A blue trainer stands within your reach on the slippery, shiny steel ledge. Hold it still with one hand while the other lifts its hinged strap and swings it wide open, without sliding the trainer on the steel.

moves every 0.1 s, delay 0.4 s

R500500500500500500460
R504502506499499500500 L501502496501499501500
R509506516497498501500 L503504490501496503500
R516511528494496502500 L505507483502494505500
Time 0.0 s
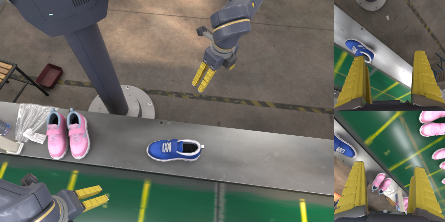C567 R442658252500600500423500436110e362610284 L537667359500600500577500564110e572621436

R522514537493495502500 L506510477504492507500
R526516542492494502500 L506513473504490508500
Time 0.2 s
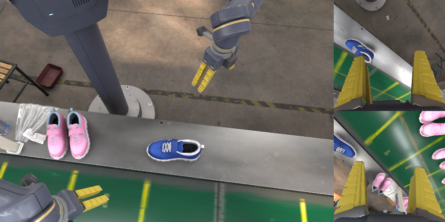C567 R442658253500600500423500436110e362610284 L537667359500600500576500564110e572621436

R526516543491494502500 L506513472504489508500
R527516544491494502500e525506503 L506513473504490508500
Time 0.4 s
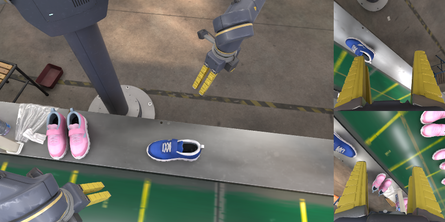C567 R445660258499600495425496434093e363610284 L538668355496600502574502568110e572622433

R526517543492494502500e529507504 L505514472504490508500
R526519543492494502500e533506506 L505515472503490508500
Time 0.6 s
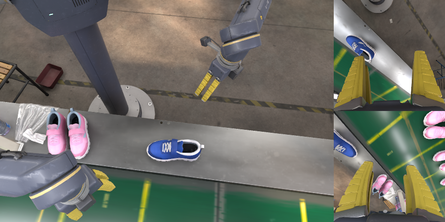C567 R451664266497599489428491431071e367611284 L539671350490599505569504573110e571623428

R527518543491494502500e536504508 L504515473503490508500
R527519543491494502500 L504515473503490508500
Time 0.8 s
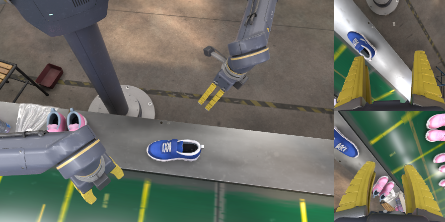C567 R455666273497599484430486430071e369611284 L540673345485599507564505577110e570624426

R527520542492494502500 L503516473504490508500
R526520542492494502500 L502517474504490508500
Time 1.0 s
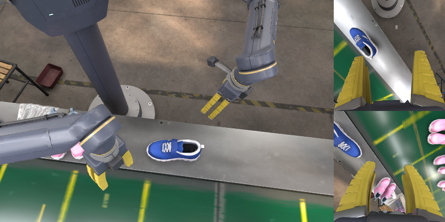C567 R460670282496597478434481428071e375613285 L541676339478597509558506581110e569626420

R527521542492494502500e545507518 L501518474503490508500
R527522540491494502500e546510521 L499519475503490507500
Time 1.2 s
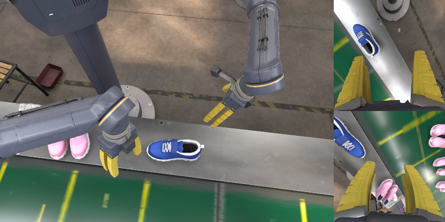C567 R468675293496595469438473426071e387614288 L542680332470595510550507586110e566629413

R527524540491494502500e546512525 L498519476503490507500
R527525539491494502500 L496521478504489508500
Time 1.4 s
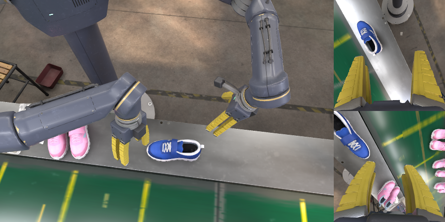C567 R472678300495594465441469425071e392614289 L542682328465593510545507589110e565629410

R528527537492494501500 L494523480504489508500
R528530533492494501500 L491524482504490508500
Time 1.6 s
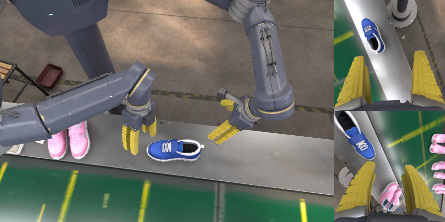C567 R477682308496591459445464425071e401615293 L542686323459591510538507592110e562632404

R526534530491493502500e537528534 L488524484503490507500
R523536521492494502500 L487524489503490507500
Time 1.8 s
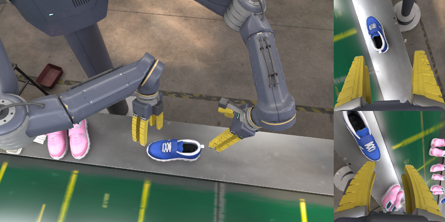C567 R484689319496587451449456426071e417618301 L541691317452587510529506596110e557635396

R518535510493495501500 L487521493503492506500
R511530499495496501500 L489516496502494505500
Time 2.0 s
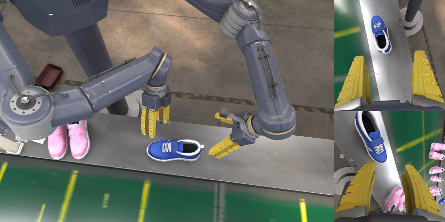C567 R490695325497584446453451426071e425622308 L540696313446584509521504598110e553638392

R505522493496496500500 L491511498501495504500
R502513492497498500500 L495506500501497502500
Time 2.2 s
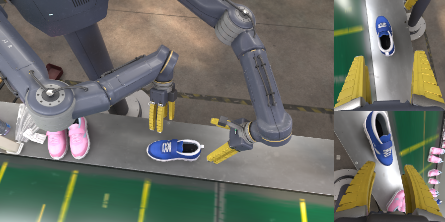C567 R494701330498581442457447427071e429625311 L537700311442581507516503599110e552640390

hold
L499500500
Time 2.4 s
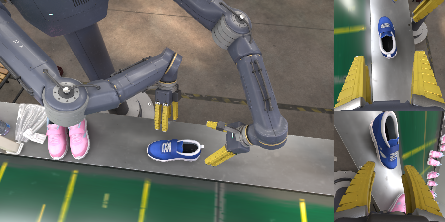C567 R498708331499578438459443429071e434631317 L535704310438578506511501599110e549643389

R499500500
hold
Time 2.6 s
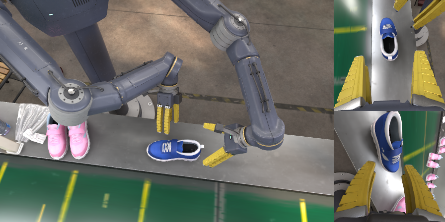C567 R499712329500576436461441430071e434637319 L533707310436577505507500600110e549646389

hold
R500503498 L492511501
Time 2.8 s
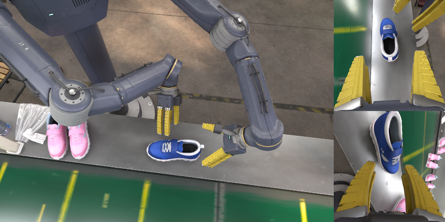C567 R499712329500576435461440430071e434637319 L533707310436577505507500600110e549646389

R500507496 L484522501500499500480
R500510494 L475531502
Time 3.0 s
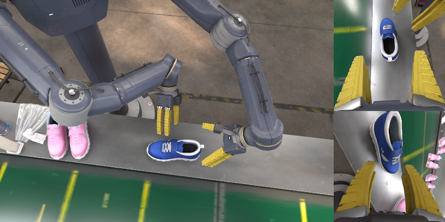C567 R499712329500576435461440430071e434637319 L533707310436577505507500600110e549646389

R499510493 L473532502
R499510492 L474530502
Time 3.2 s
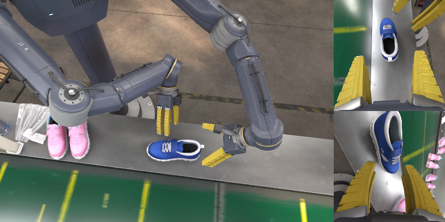C567 R499713329500576435461441430071e434637319 L532708310436577505507500600110e548647389

R500510491 L479525501
R500510491 L486518501
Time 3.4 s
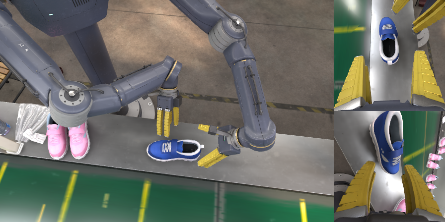C567 R499715327500576436461441430071e433639319 L527714310436577504506500600110e547651390

R499509491 L491512500500500500460
R499508490 L496506500500500500460
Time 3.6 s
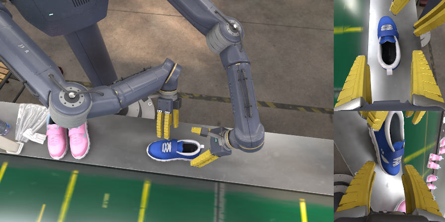C567 R498716326500576435461440430071e433640318 L523719311436577504506500600099e547653391

R500506491 L498501500500500500462
R500505493 L500499500
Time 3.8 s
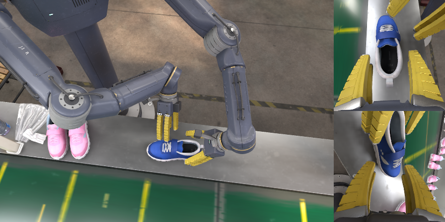C567 R498719324500576436461441430071e432641318 L519724311436577504506500600091e545657391

R500504495
hold
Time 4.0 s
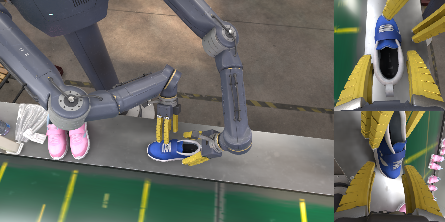C567 R498721322500576435461441430071e430643318 L517726311436577504507500600073e544659391

hold
hold
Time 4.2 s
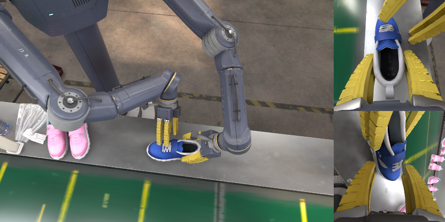C567 R498722320500576435461440430071e430644317 L517726311436577504506500600068e544659391

hold
R499500495
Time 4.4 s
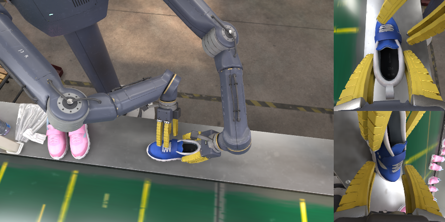C567 R498723319500576436461441430071e430644317 L517726311436577504506500600067e544659391

R499501491
R499500489
R499499492
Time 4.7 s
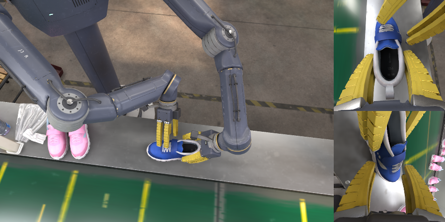C567 R498722319500576436461441430071e429645317 L517726311436577504506500600067e544659391

R499496495
R500494497
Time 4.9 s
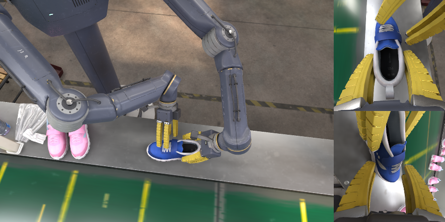C567 R498723318500576435461440430071e429645316 L517726311436577504506500600067e544658391

R500492497
R500490497
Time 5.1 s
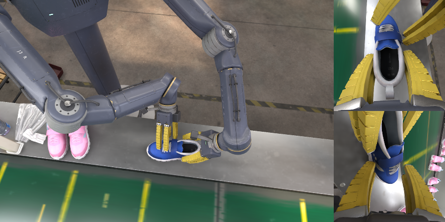C567 R498722316500576436461441430071e428644316 L517726311436577504506500600067e544658391

R500489498
R500487499
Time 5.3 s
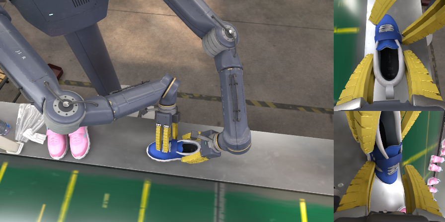C567 R498721315500577436461441429071e428644315 L517726311436577504506500600067e544658391

R500485498
R500484496
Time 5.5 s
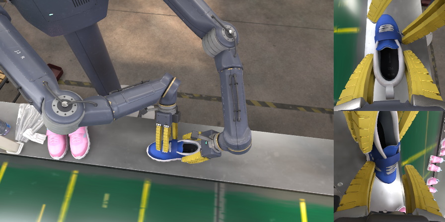C567 R498720315500577436462441429071e427643315 L517726311436576504506500600067e544658391

R500485494
R500485491
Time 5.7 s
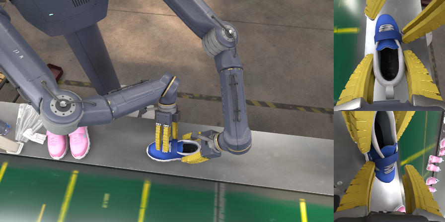C567 R498717315500577436461441429071e427641314 L517726311436576504506499600067e544658391

R499486487
R499487483
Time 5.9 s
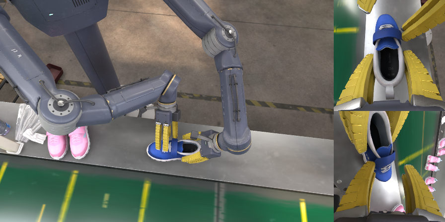C567 R497715314500576436461441429071e427639313 L517726311436577504506500600067e544658391

R499488479
R499490476
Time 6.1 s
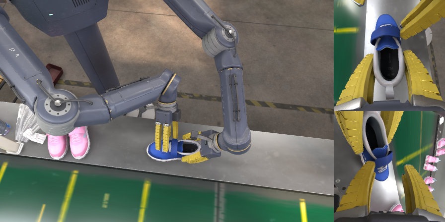C567 R498711312500576436461441430071e426636311 L517726311436577504506500600067e544659391

R498495472
R498501470
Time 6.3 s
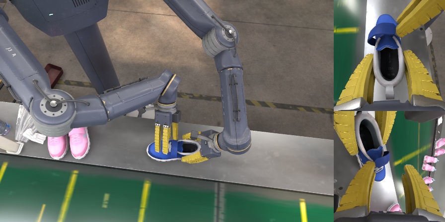C567 R497708309500576436461441430071e425634310 L517726311436577504506500600067e544659391

R498507469
R498511472
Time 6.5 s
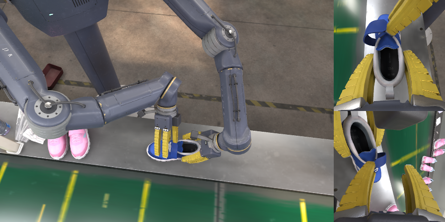C567 R497706304500576436461441430071e423633308 L517726311436577504506500600067e544659391

R498513477
R499513482
